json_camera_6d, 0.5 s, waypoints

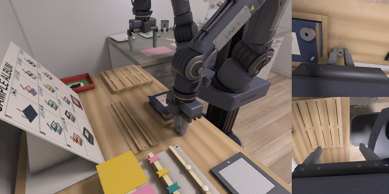R -11 -234 786, 2 83 56, 88 -28 38, 110. L 112 100 550, 2 83 56, 49 48 -73, 19. Base. Camera 413, -2 -83 -56
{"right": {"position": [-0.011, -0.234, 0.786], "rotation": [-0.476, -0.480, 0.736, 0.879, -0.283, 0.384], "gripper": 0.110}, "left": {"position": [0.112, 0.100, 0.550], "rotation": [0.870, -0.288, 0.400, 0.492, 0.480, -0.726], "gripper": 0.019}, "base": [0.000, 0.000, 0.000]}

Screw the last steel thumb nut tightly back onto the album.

{"right": {"position": [-0.011, -0.234, 0.786], "rotation": [-0.476, -0.481, 0.736, 0.879, -0.283, 0.384], "gripper": 0.110}, "left": {"position": [0.111, 0.068, 0.529], "rotation": [0.250, -0.542, 0.802, 0.968, 0.124, -0.218], "gripper": 0.010}, "base": [0.000, 0.000, 0.000]}
